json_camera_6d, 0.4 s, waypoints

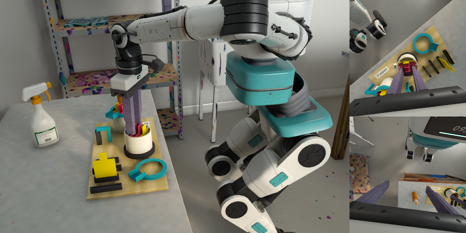R -29 -378 1123, 4 88 47, 9 46 -88, 128. L -114 28 876, 0 88 48, -33 46 -82, 30. Base. Camera 1239, -4 -88 -47
{"right": {"position": [-0.029, -0.378, 1.123], "rotation": [0.995, -0.078, 0.063, 0.092, 0.461, -0.882], "gripper": 0.128}, "left": {"position": [-0.114, 0.028, 0.876], "rotation": [0.942, 0.159, -0.295, -0.335, 0.456, -0.824], "gripper": 0.030}, "base": [0.000, 0.000, 0.000]}

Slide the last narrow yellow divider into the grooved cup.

{"right": {"position": [-0.029, -0.378, 1.123], "rotation": [0.995, -0.078, 0.064, 0.092, 0.461, -0.882], "gripper": 0.128}, "left": {"position": [-0.116, 0.011, 0.865], "rotation": [0.938, 0.165, -0.306, -0.348, 0.455, -0.820], "gripper": 0.033}, "base": [0.000, 0.000, 0.000]}
